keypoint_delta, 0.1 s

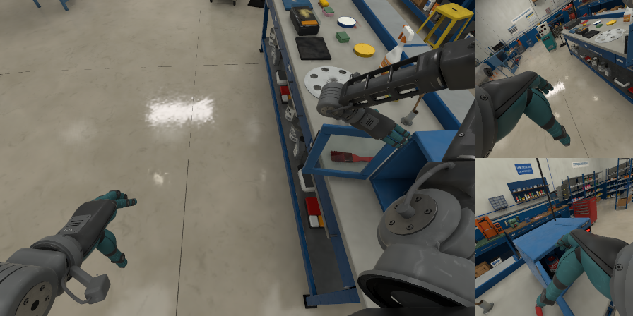R 460 532 473, 70 61 37, 54 -11 -83, 96, tips 15 -17 120, 21 111 122, 4 111 123, -13 111 119. L -221 458 133, 9 99 10, 10 10 -99, 96, tips 15 12 123, 21 -106 124, 4 -106 125, -13 -107 122. Base. Camera 1795, 0 83 55, 100 0 0

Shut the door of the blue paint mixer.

R499489557484514496491515500t500500500i500500500m500500500r500500500 L500500500 B500500500
